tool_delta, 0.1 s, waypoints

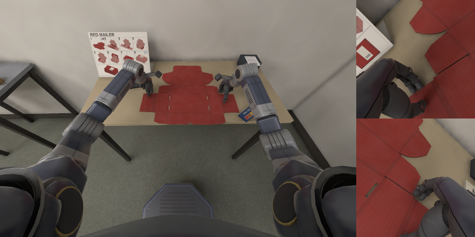R 266 539 540, 0 99 -13, 1 13 99, 75, tips 15 2 125, 23 92 125, 6 92 125, -10 40 66, -21 39 60. L -175 542 567, 0 99 -13, -1 -13 -99, 20, tips 15 -29 124, 24 -63 126, 6 -65 125, -10 -40 66, -21 -39 59. Base. Head 0 55. Camera 1319, 0 82 57, 100 0 0

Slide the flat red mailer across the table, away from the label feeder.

R538469505501500499499t500500500i500500500m501499500l500500500 L463534506500500499501t500500500i500499500m500500500r500500500l500500500 B500500500 E497501
